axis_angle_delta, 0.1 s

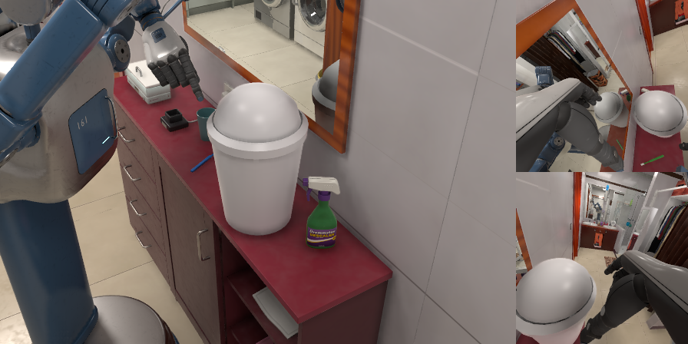R 405 178 436, 46 7 -89, 48 -86 18, 100, tips 21 -16 175, 21 148 176, 9 62 106, -14 57 94, -30 55 85. L 457 395 744, 0 0 -100, -100 0 0, 136, tips 21 15 175, 30 -148 177, 6 -149 178, -18 -150 173, -40 -147 146. Camera 1031 -1085 1160, -27 76 -59, 94 33 0

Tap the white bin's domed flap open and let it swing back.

done
